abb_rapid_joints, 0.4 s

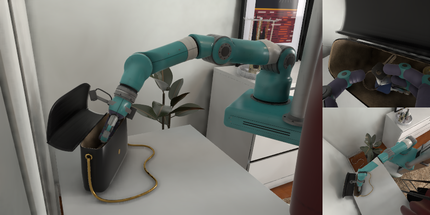R joints -61 73 31 10 48 88, 356 630 103, 3 63 -78, 62 -62 -48, 29, tips 0 -22 109, 10 16 108, -10 27 110. Torso joints 498. Camera -84 1029 449, 51 -77 -39, -83 -56 3
MoveAbsJ [-61.3,73.2,30.8,10.3,48.4,87.8], vmax, fine, tool0;
g_MoveTo 28.6;
Set_thumb [0.0,-21.9,109.5];
Set_index [9.7,15.6,107.7];
Set_middle [-9.7,26.6,110.5];
Set_torso [497.9];

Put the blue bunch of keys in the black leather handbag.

g_MoveTo 35.5;
Set_thumb [0.0,-26.0,109.4];
Set_index [9.7,19.7,107.7];
Set_middle [-9.7,30.8,110.5];
